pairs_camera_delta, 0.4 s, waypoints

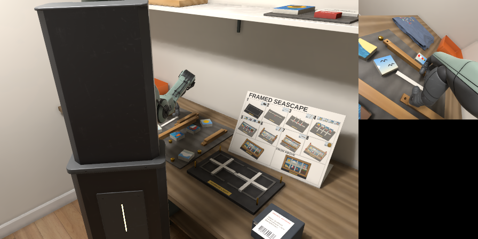R -51 -25 1577, 7 89 45, -76 -24 61, 27, tips 22 24 129, 22 88 131, 8 53 89, -13 48 80. Base. Camera 782, -3 -88 -47

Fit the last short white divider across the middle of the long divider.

position x=-22 y=+9 z=-7 rotation rx=+1.2 ry=-1.1 rz=+1.9 grip=-14 thumb thumb_x=+0 thumb_y=+9 thumb_z=+0 index index_x=+1 index_y=-11 index_z=-1 middle middle_x=+0 middle_y=+0 middle_z=+0 ring ring_x=+0 ring_y=+0 ring_z=-1 | base forward=+0 left=+0 turn_left=+0.0
